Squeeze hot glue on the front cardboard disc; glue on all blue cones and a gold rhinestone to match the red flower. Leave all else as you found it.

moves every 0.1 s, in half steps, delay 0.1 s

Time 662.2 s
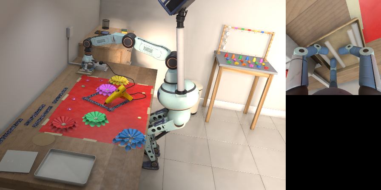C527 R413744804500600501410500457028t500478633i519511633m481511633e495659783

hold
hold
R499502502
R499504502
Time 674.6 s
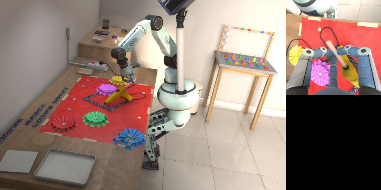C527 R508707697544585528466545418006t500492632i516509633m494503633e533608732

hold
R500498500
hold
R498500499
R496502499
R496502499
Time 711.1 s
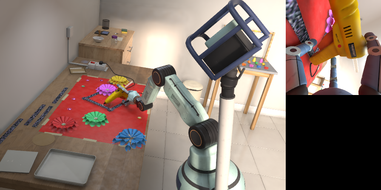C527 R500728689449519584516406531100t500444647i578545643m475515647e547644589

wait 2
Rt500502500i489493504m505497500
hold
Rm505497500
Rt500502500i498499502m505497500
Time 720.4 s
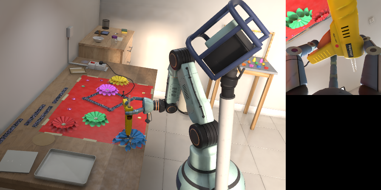C527 R503700596401510491496414449076t500449646i565536647m489507646e562612572

R502500505499504502500t500532493i464479502m523482481
R503498508499502502500t500531492m523481480
R501498507i465479501m522482481
Rm521483482
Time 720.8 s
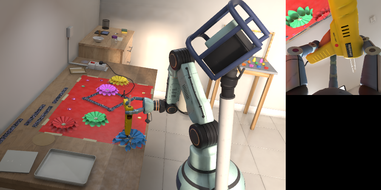C527 R504700598401509492496414449069t500453646i562535648m491504645e562612573

Rt500528493i466479501m521485483
hold
Ri467479501m521487484
hold
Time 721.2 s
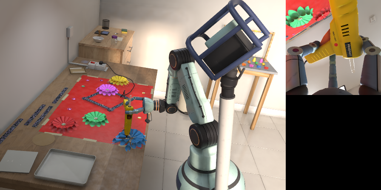C527 R504700598401509492496414449068t500454646i561534648m491502644e562613573

hold
R500498496t500520496i477484502m514491491
R500498494t500516498i483488503m510494495
R499500493t500513498i487490503m507495496
R499500493t500512499i489492503m506495496
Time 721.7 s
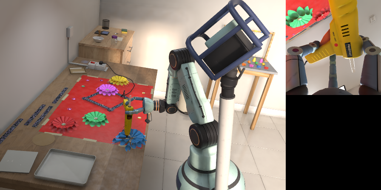C527 R504700597401509493496414449071t500452647i563535648m490505646e562612573

Rt500512499i490494503m505494496
Rt500512499i491495502m505493496
Rt500511499i492496502m504494497
hold
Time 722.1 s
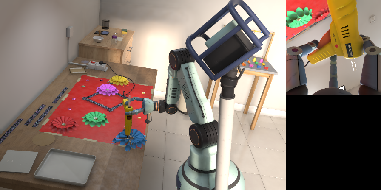C527 R503700596401509493496414449075t500449647i565536648m490507646e562612572

R503498499t500510499i493496502m503494497
R512496496499500502500
R523496492i494496502
R525498493499500502500t500510499i494497502
R522500494
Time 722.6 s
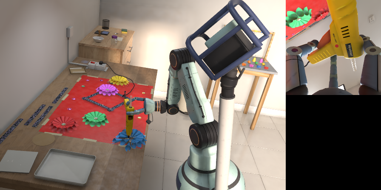C527 R507700595401508493497414449076t500449647i565536648m489507646e564612573

R513500494m503493497
hold
Rm502493497
hold
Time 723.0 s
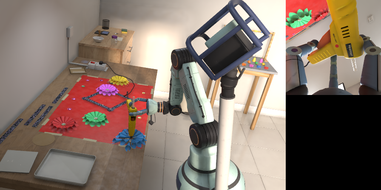C527 R509700594401507493497414449077t500448647i565536648m489507646e564612573

R502500501t500515499i490494503m505491496
R503500503t500525496i476485504m515485489
R501500507t500533492i464478501m523480480
R500500506
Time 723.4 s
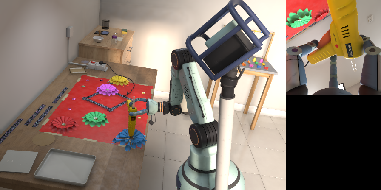C527 R509700595401507493497414449073t500450647i563535648m490506645e565612574

R500498504m522482481
R501498503i467479501m521484483
Rm521486484
hold
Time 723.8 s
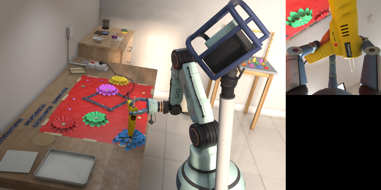C527 R509700596401507492497414449068t500453646i561534648m491502644e565612574

hold
R499500497t500521496i477484502m515491490
R499500493t500516497i484488502m510493494
R499500493t500513498i488490502m507495496
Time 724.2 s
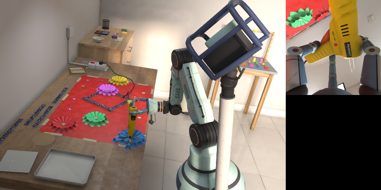C527 R509700595401507493497414449068t500453646i561534648m491502644e565612574

R500498494t500512499i490493503m506496497
Rt500512499i491495503m505495497
Rt500512499i492496502m504493496
Rt500511499i492496502m503493497
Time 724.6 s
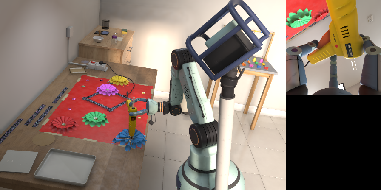C527 R509700594401507493497414449075t500449646i565535648m490506646e565612574

Ri492496502
Ri493497502m503493497
Rt500510499
R500500500t500515499i490494503m505491496
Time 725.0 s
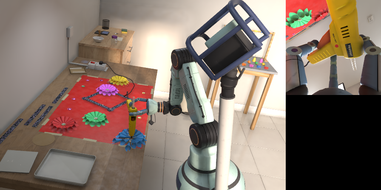C527 R509700594401507493497414449075t500449646i565536648m490507646e565612574

R499500502499502502500t500524496i476486503m515485488
R500502506t500532493i464479502m523481481
R501502507t500532492m522481480
R501500507m522482481
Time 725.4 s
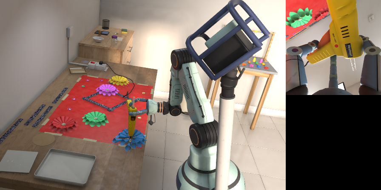C527 R509700595400506493498414450070t500452646i562535648m491504645e564613574

Ri467479501m521484482
Rt500529493m521485484
hold
hold
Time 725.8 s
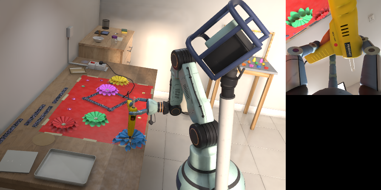C527 R509700596400506493498414450067t500454646i561534648m491502644e564613575

Rt500527493m520487484
R499498497t500520496i477484502m514490490
R500498496t500516497i484488502m509493494
R499500493t500513499i487491503m507495496
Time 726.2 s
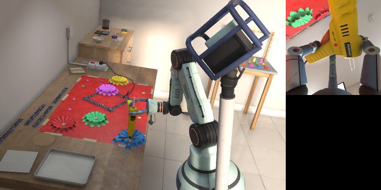C527 R509700595400507493498414450069t500453646i562534648m491503645e564613574

R499500493t500511499i489493503m505495497
Rt500512499i490495503m504494497
R501498498t500512498i491496502
Rt500511499i492496502m503493497
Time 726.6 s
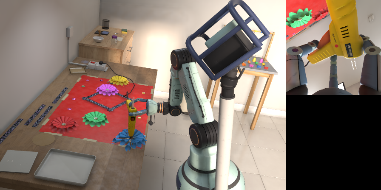C527 R509700594400506493498414450074t500449647i564536648m490507646e564612574

Ri493496502
Rt500511499m503493497
Rt500510499i494497502
R501500503497500501500t500520497i483490503m510488492
R503500510t500530493i468481502m520483482
R504498512t500533492i465479501m522481480
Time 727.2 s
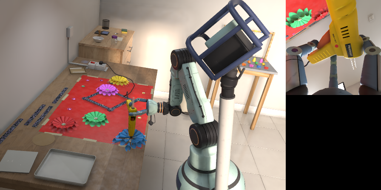C527 R509700595400506493498413450074t500449647i564535648m490506646e564613575

R503498508i466479501m522482481
R503500503m520483483
R501500503t500529493
Rm520485485
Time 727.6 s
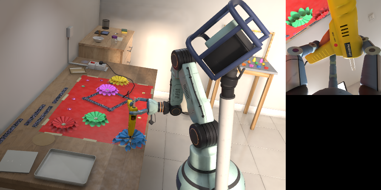C527 R510700596400506493498413450068t500453646i561534648m491503644e565613575

hold
hold
R500498496t500520496i477485502m514490490
R499498493t500516497i484488502m509492494
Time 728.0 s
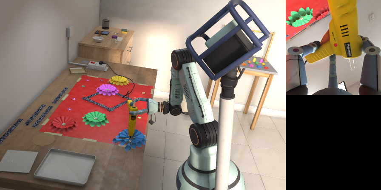C527 R510700596400506493498413450067t500454646i561534648m491502644e565613575

R499500493t500513499i488491503m506494496
R499500493t500512499i490493503m505495497
Rt500512499i492495503m505495497
Rt500512498i492496502m504493496
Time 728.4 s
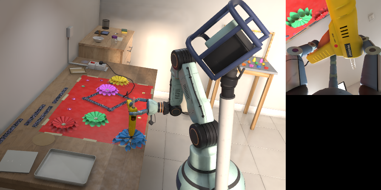C527 R509700595400506493498413450074t500449647i564535648m490506646e564613575

Rt500511499i492496502m503493497
Ri493496502
R500496500t500510499i494497502m502493497
R500476500498500499500
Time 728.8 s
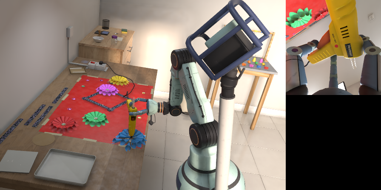C527 R509700595400506493498413450075t500449647i564535648m490507646e564613574

R498462510494504498500
R489484556482520491500
R478518610472540484500
R475526645472552489500
